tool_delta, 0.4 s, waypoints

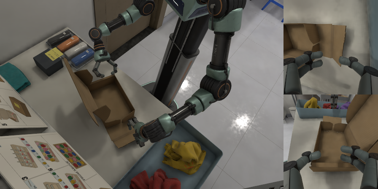R -69 965 675, 34 51 -79, -86 -17 -48, 44, tips 0 -31 129, 12 30 131, -12 30 130. L 81 962 351, -26 92 29, 42 38 -83, 36, tips 0 27 129, 12 -26 131, -12 -26 130. Base. Camera 1080, 11 86 51, 99 -12 0

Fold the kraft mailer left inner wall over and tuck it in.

R473499514499500500499t500500500i500500500m500500500 L504528541500500500499t500500500i500499500m500500500 B500499500
